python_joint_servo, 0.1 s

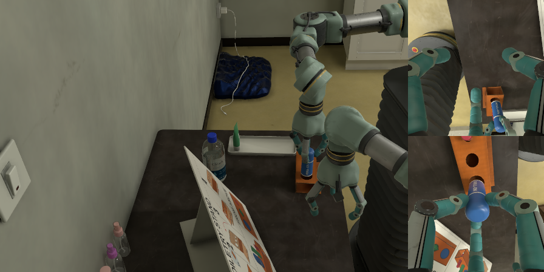R joints 88 7 -90 90 -127 109 103, 474 41 127, 0 0 -100, -58 81 0, 27, tips 0 -20 146, 20 11 146, -19 11 146. L joints 85 51 -82 110 -131 117 32, 468 262 149, 0 0 -100, 98 21 0, 80, tips 0 49 147, 41 -24 146, -41 -24 147. Torso joints 266. Base. Camera 776 1026 978, -2 -80 -60, -99 8 -8
right.servo_j([1.540, 0.126, -1.575, 1.579, -2.215, 1.898, 1.790])
right.gripper.move(0.027)
right.move_thumb(0.000, -0.020, 0.146)
right.move_index(0.020, 0.011, 0.146)
right.move_middle(-0.019, 0.011, 0.146)
left.servo_j([1.490, 0.888, -1.432, 1.916, -2.279, 2.034, 0.557])
left.gripper.move(0.080)
left.move_thumb(0.000, 0.049, 0.147)
left.move_index(0.041, -0.024, 0.146)
left.move_middle(-0.041, -0.024, 0.147)
torso.move(0.266)
base.move(0.000, 0.000, 0.000)

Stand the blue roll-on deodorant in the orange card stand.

right.servo_j([1.537, 0.130, -1.575, 1.585, -2.218, 1.895, 1.792])
right.gripper.move(0.012)
right.move_thumb(0.000, -0.013, 0.143)
right.move_index(0.012, 0.006, 0.142)
right.move_middle(-0.010, 0.006, 0.142)
left.move_thumb(0.000, 0.048, 0.147)
left.move_index(0.042, -0.025, 0.146)
left.move_middle(-0.042, -0.024, 0.147)
